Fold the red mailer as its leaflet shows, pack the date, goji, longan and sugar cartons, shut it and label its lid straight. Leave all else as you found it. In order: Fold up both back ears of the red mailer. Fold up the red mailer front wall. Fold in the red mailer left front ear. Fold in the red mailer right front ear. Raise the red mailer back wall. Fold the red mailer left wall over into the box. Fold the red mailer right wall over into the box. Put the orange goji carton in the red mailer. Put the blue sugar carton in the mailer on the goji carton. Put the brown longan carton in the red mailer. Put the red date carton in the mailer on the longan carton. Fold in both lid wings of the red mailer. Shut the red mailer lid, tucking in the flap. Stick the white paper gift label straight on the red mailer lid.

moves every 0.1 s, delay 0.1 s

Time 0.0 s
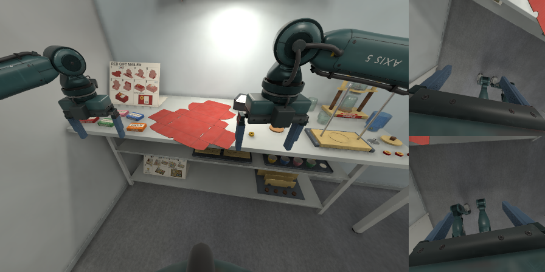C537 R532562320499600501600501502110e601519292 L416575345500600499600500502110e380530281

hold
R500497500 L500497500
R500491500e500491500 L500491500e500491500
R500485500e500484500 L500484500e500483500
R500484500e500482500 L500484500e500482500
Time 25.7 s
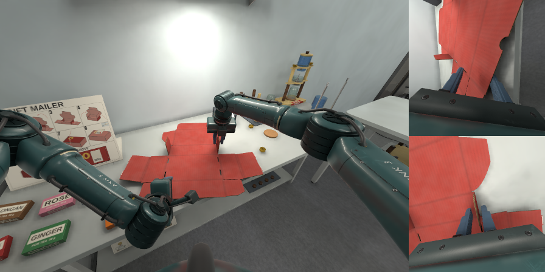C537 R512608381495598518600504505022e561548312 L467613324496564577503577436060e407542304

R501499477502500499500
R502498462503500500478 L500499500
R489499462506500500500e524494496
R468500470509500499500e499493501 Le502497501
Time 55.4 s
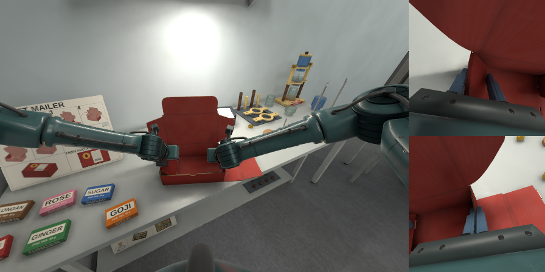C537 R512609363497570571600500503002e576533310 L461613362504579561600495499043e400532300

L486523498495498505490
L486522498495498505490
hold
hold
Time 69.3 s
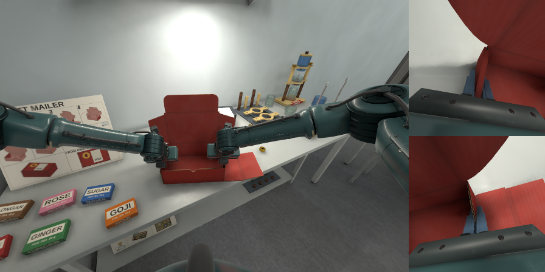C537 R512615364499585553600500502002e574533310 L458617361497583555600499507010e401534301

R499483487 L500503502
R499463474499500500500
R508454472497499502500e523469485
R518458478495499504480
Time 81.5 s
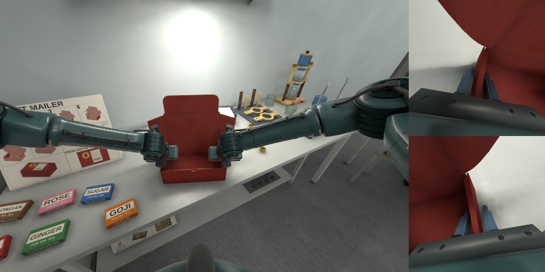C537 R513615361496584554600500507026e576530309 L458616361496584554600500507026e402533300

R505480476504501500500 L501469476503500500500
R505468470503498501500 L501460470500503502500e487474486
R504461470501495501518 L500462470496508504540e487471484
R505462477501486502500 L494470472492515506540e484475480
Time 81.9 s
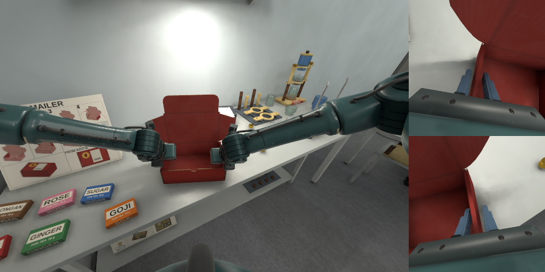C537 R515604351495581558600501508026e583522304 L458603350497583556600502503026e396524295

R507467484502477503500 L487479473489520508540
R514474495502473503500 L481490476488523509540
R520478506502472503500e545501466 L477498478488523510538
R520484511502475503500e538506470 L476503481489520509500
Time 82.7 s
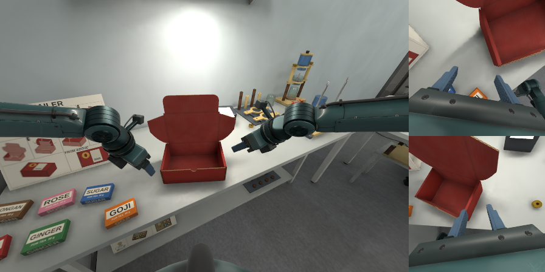C537 R527585351455576547575505566044e610521283 L444596333501595530585515449083e382519280

R518492513502479502500e513532494 L479505486491517507500
R521490515503477502500e506530500 L477504484490519508500
R524488517503474503500 L474505481489521509500e490508489
R525487519503471504500 L472506480488522509500e490513490
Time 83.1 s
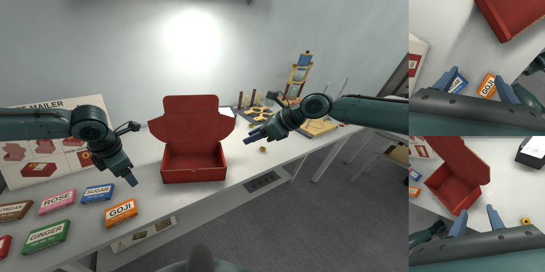C537 R536581357440573533551504586044e616534281 L434598326497599516566514426083e377522275

R524486520504471504500 L471506479488523510500e492510491
R524487519504473503500 L473505481489522509500
R522489516503476502500 L476505483489520508500
R518491513503480502500 L480504486491516507500
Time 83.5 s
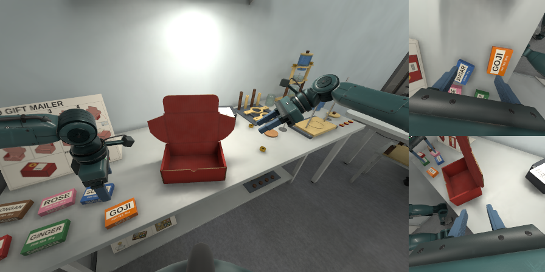C537 R547575366427568507511502599044e609539290 L422600317486599501536506407083e373526270

R510495508502489501500 L489502492495509504500
R504499502
hold
R501500500500500500500
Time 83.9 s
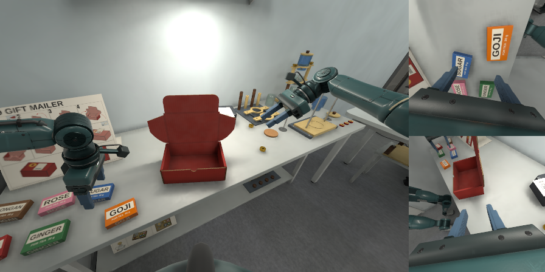C537 R552573369425567495493499600044e601540297 L417601313480598495521500402083e372527269

hold
hold
L500500500
B501496504
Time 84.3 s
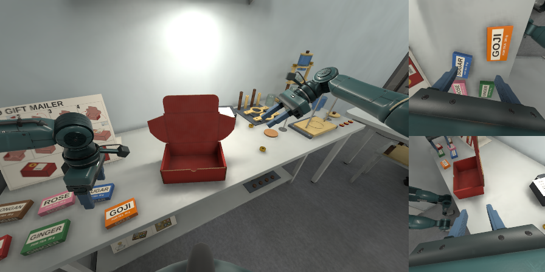C537 R552573369425566495493499600044e601540297 L417601313480598496521500402083e372527269

B503490510
B506484516
B508479522
B509475527
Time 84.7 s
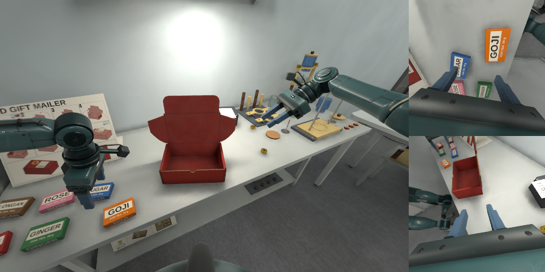C537 R552573369425566495493499600044e600540296 L417601313480598496521500402083e372527270

B510471531
B512468533
B513466535
B513465536
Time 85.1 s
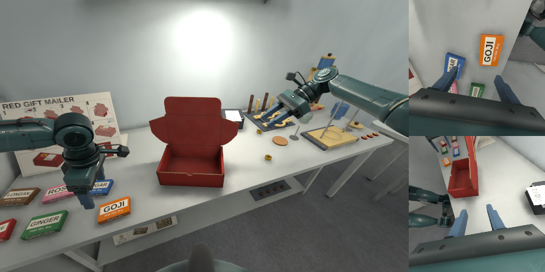C537 R552573369425566495493499600044e600540295 L417601313480598496521500402083e371527270

B512466535
B512467534
B511470532
B510474529
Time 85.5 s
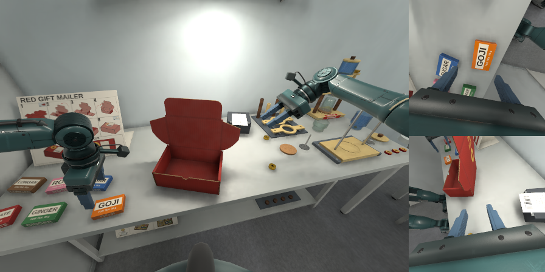C537 R552573369425566495493499600044e600540295 L417601313480598496521500402083e371527270

B508478524
B507482519
B505487513
B502493506
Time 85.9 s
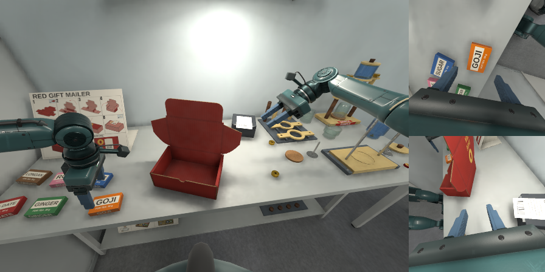C537 R552573369425566495493499600044e600540296 L417601313480598496521500402083e372527269

hold
hold
hold
hold
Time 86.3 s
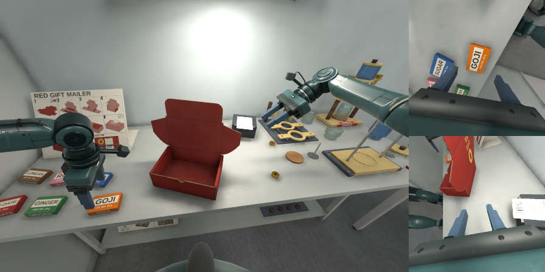C537 R552573369425566495493499600044e601540297 L417601313480598496521500402083e372527269

hold
L501515501500501500497e500510504
L502529502e502516509
L502535501500501501497
L501532501500501501497
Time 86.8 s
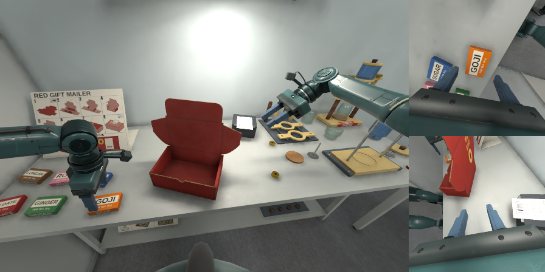C537 R552573369425566495493499600044e601540297 L417609314480598496520500402079e373531272

L500525500500500500497
L500517500500500499497
L500508500501500500497
hold
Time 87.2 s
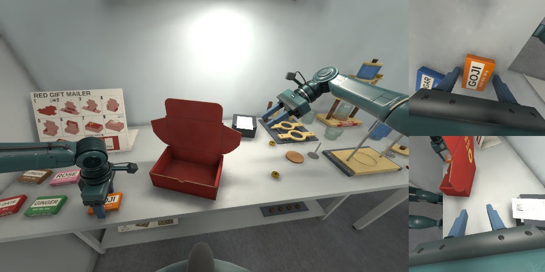C537 R552573369425566495493499600044e601540297 L418619314480598495520499402074e374534274

L500500500500500500500
L500500500500500499497
hold
L500500500500500500497
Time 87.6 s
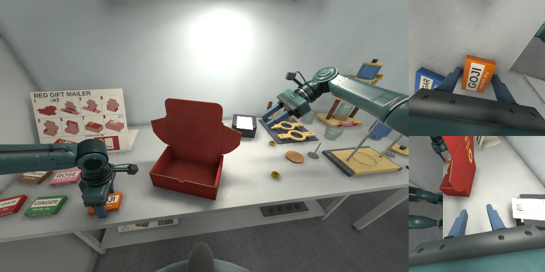C537 R552573369425566495493499600044e601540297 L417619314480598496520500402070e374535274

hold
L500500500500500500497
hold
L500500500500500500497
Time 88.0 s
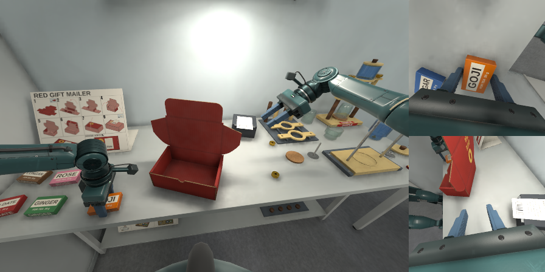C537 R552573369425566495493499600044e601540297 L417619314480598496520500402064e374535274

hold
L500500500500500500497
hold
L500500500500500500497
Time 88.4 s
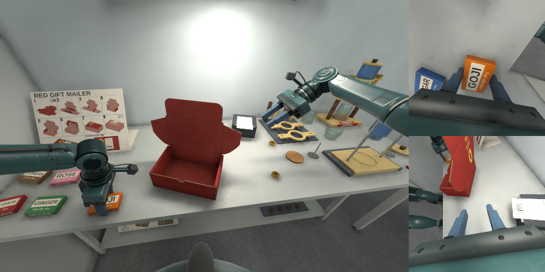C537 R552573369425566495493499600044e601540297 L417619314480598496520500402058e374535274

hold
L500500500500500500497
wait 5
L499499500
hold
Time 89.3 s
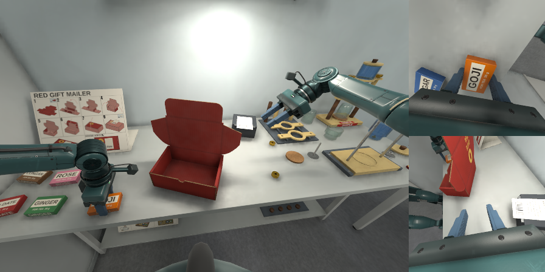C537 R552573369425566495493499600044e601540297 L417619314480598496520500402055e374535274

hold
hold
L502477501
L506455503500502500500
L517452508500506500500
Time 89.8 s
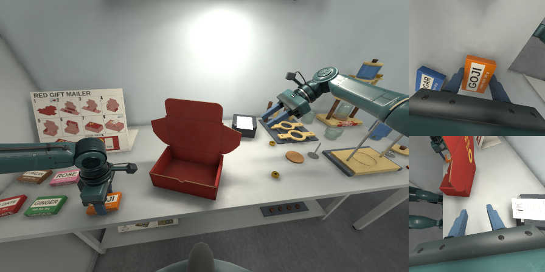C537 R552573369425566495493499600044e601540297 L418612314480598496519500402055e373532272

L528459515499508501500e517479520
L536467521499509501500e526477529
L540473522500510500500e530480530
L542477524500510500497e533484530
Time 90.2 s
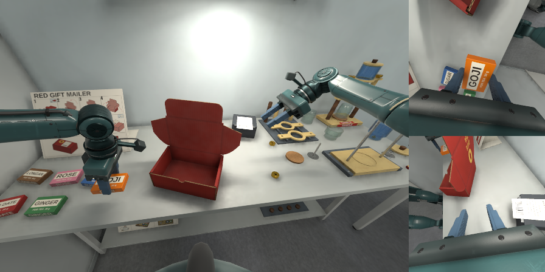C537 R552573369425566495493499600044e601540297 L431596321479598498507500400053e383523283

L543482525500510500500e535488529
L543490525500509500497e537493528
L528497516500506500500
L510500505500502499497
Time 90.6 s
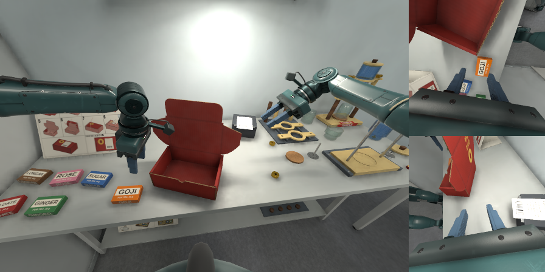C537 R552573369425566495493499600044e601540297 L447589331479598501494500400049e396519293

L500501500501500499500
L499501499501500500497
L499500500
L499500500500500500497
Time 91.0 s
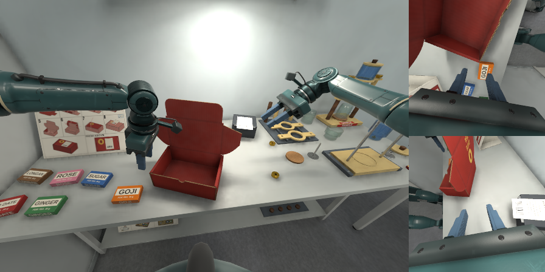C537 R552573369425566495493499600044e601540297 L450589332479598502492500400043e398519294

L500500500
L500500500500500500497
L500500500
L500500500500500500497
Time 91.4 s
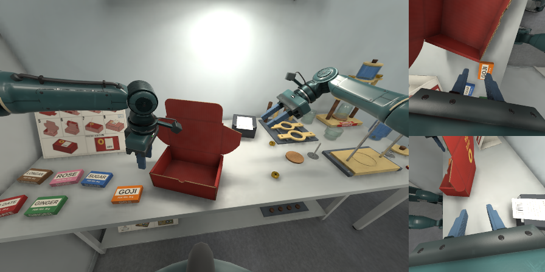C537 R552573369425566495493499600044e601540297 L450589332479598502492500400037e398520294

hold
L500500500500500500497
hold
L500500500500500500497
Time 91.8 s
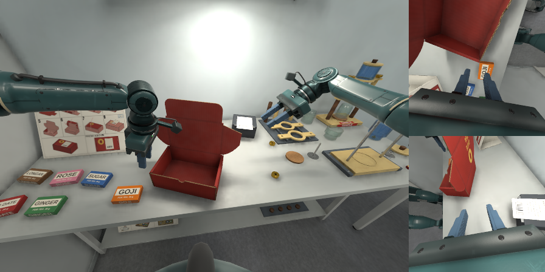C537 R552573369425566495493499600044e601540297 L450589332479598502492500400031e398520294

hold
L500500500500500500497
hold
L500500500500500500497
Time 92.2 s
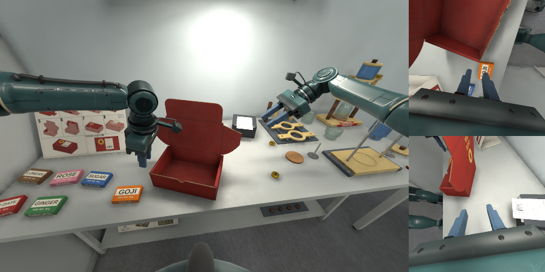C537 R552573369425566495493499600044e601540297 L450589332479598502492500400025e398520294

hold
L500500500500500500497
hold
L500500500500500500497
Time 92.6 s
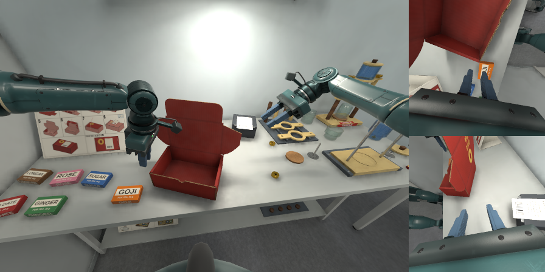C537 R552573369425566495493499600044e601540297 L450589332479598502492500400019e398520294

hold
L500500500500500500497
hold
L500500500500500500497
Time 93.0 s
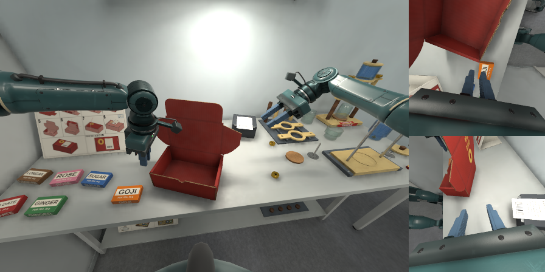C537 R552573369425566495493499600044e601540297 L450589332479598502492500400013e398520294

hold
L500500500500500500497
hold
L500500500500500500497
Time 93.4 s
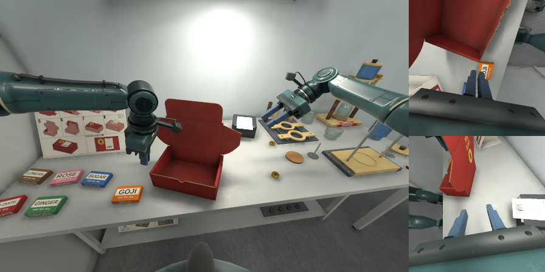C537 R552573369425566495493499600044e601540297 L450589332479598502492500400004e398520294

L496503498500499499540
L485511492500497495540
L474519487500494492540
L470521486500493491540
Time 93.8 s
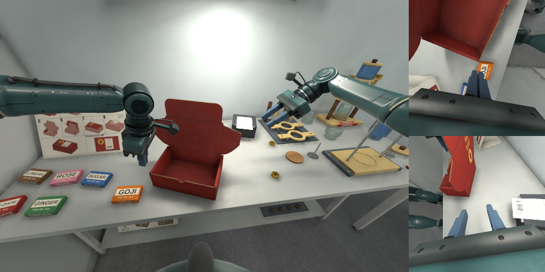C537 R552573369425566495493499600044e601540297 L447591331482598501494500400006e393521292

L470521486500494491540
L471521486500494491540
L474518487500494492540
L485510493500497495540
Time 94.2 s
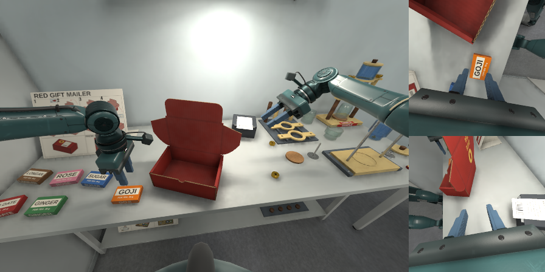C537 R552573369425566495493499600044e601540297 L434601324496600500504501400042e378529279

L496502498500499499532
hold
hold
hold
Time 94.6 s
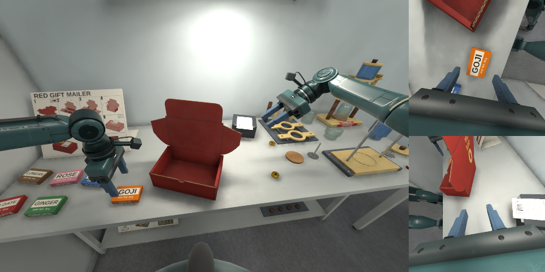C537 R552573369425566495493499600044e601540297 L430603322500600500508500400078e374532274

L504513500499501500497e504499506
L508526499
L506532499500501500497
L502531499
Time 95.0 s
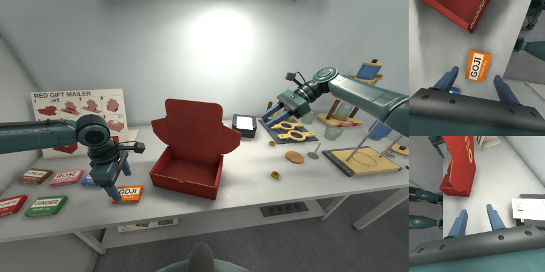C537 R552573369425566495493499600044e601540297 L432609322500600499507500400080e376532277

L501524500500500500497
L501515500
L500508500500500500497
hold
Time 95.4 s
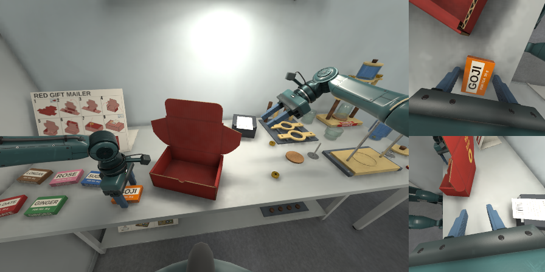C537 R552573369425566495493499600044e601540297 L433620322500600499506499400072e377537280

hold
L500499500500500500497
hold
L500500500500500500497
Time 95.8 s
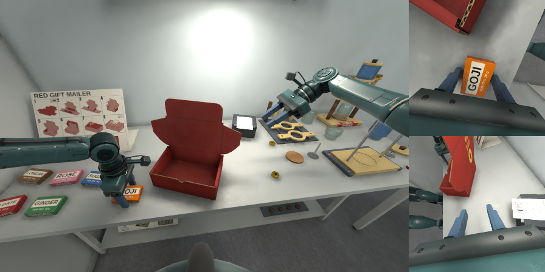C537 R552573369425566495493499600044e601540297 L432620322500600499506499400069e377537279

hold
L500500500500500500497
hold
L500500500500500500497
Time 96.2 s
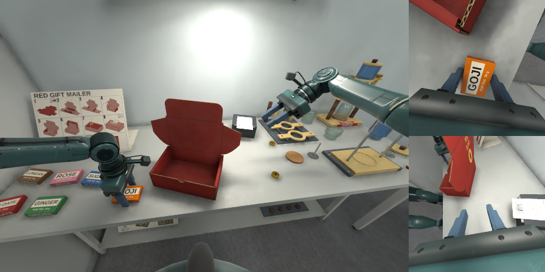C537 R552573369425566495493499600044e601540297 L432620322500600499506500400063e377537279

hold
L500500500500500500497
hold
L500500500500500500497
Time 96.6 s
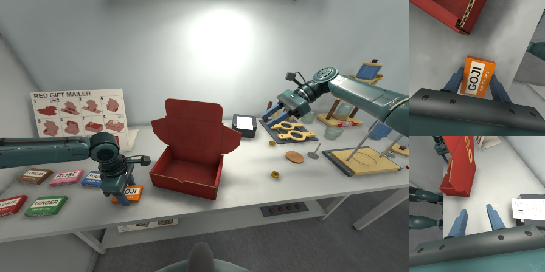C537 R552573369425566495493499600044e601540297 L432620322500600500506500400057e377537279

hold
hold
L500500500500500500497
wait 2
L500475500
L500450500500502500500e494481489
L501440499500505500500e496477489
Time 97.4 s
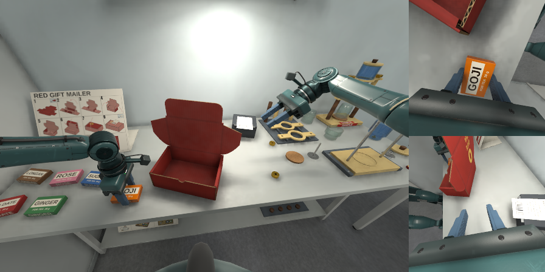C537 R552573369425566495493499600044e601540297 L432616322500600499506499400055e377536278

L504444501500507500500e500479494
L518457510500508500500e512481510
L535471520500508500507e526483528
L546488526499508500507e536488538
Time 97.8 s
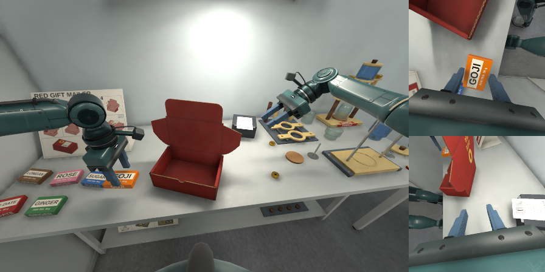C537 R552573369425566495493499600044e601540297 L438591325500600500495500400052e381524281

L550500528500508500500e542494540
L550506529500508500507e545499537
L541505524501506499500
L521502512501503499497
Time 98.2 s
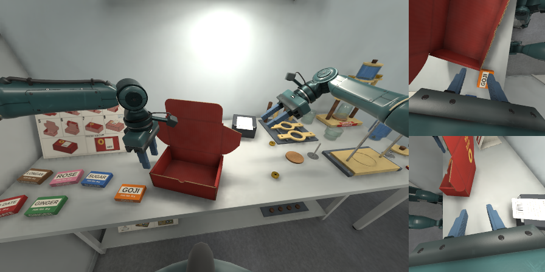C537 R552573369425566495493499600044e601540297 L459590337499600499483499401048e399523297

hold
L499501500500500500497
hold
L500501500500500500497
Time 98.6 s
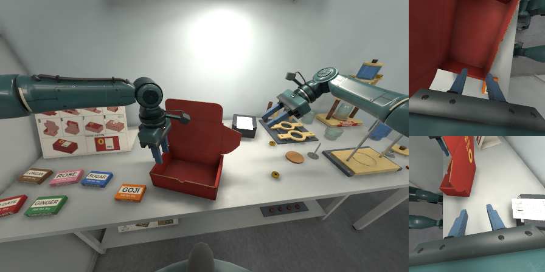C537 R552573369425566495493499600044e601540297 L462591339500600499482499402042e401523297

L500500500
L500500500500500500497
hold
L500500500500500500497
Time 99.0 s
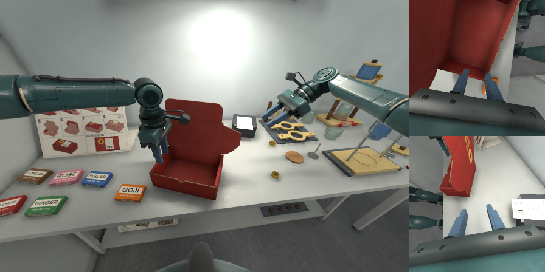C537 R552573369425566495493499600044e601540297 L462591339500600499482499402036e401523297

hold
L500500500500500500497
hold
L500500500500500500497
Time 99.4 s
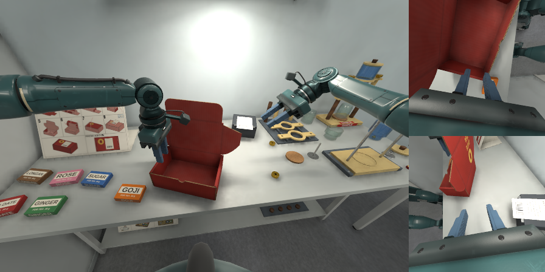C537 R552573369425566495493499600044e601540297 L462591339500600499482499402030e401523297

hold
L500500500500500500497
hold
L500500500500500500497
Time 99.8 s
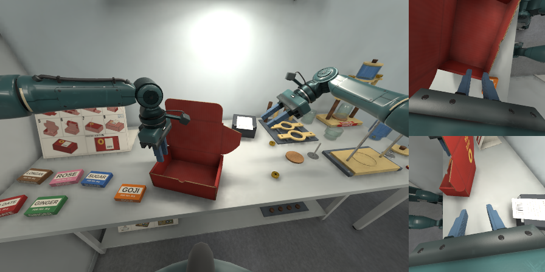C537 R552573369425566495493499600044e601540297 L462591339500600499482499402024e401523297

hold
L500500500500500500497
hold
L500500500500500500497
